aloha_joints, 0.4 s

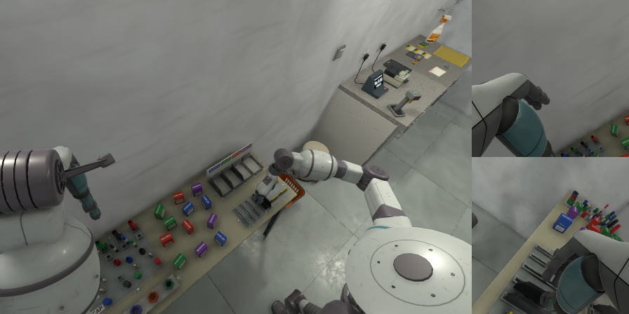R joints 64 56 -51 112 94 -72 -51, 571 -191 82, 0 -1 -100, -7 100 -1, 17, tips 21 39 153, 34 77 155, 9 77 155. L joints 118 52 -38 88 69 -115 23, 680 423 686, 0 0 -100, -100 0 0, 119, tips 21 14 152, 30 -130 154, 6 -130 154. Torso joints 492. Base. Camera 280 344 1197, 41 -42 -81, -63 -77 8
[2.064, 0.904, -0.666, 1.538, 1.206, -2.008, 0.408, 1.00, 0.021, 0.014, 0.152, 0.030, -0.130, 0.154, 0.006, -0.130, 0.154, 1.119, 0.983, -0.893, 1.952, 1.642, -1.257, -0.898, 0.15, 0.021, 0.039, 0.153, 0.034, 0.077, 0.155, 0.009, 0.077, 0.155, 0.492, 0.000, 0.000, 0.000]

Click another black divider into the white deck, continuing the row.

[2.061, 0.905, -0.666, 1.539, 1.206, -2.007, 0.408, 1.00, 0.021, 0.014, 0.152, 0.030, -0.130, 0.154, 0.006, -0.130, 0.154, 1.134, 0.965, -0.940, 1.948, 1.579, -1.263, -0.868, 0.06, 0.022, 0.047, 0.152, 0.033, 0.072, 0.153, 0.008, 0.072, 0.153, 0.492, 0.000, 0.000, 0.000]
